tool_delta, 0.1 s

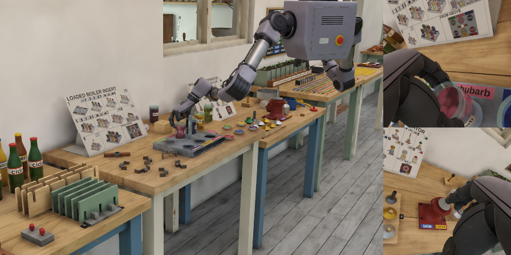R 667 392 2722, -3 100 6, -43 -6 90, 96, tips 15 -12 123, 26 105 124, 5 106 125, -16 106 122, -40 102 103. L -45 612 2174, 1 100 -1, 98 -1 18, 47, tips 15 -15 124, 23 -77 125, 5 -78 125, -12 -43 56, -28 -40 51. Base. Camera 709, 0 28 96, 100 -2 0

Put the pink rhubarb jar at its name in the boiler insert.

R500500500t500500500 L500500500500500500487t502491499i500505500m500505499r500500500l500500500 B500500500
